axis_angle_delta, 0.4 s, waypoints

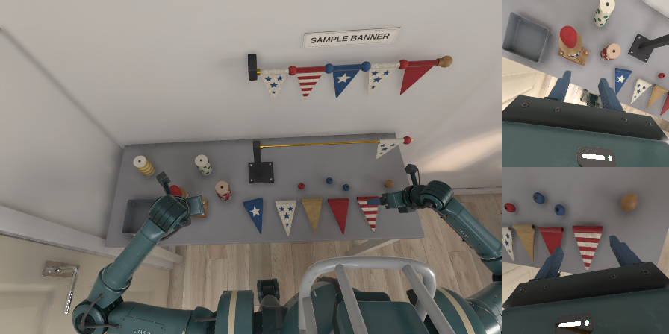R 414 -260 87, 25 26 -93, 22 -95 -21, 86. L 364 363 243, 35 7 -94, 19 -98 0, 52. Base. Camera 136 146 990, 42 4 -91, -2 -100 -5

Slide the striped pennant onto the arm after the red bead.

right position: 1.4 1.2 -4.9; rotation: -0.92 -0.24 0.32 12.7
left position: 0.0 0.0 0.0
base: 0.0 0.0 0.0
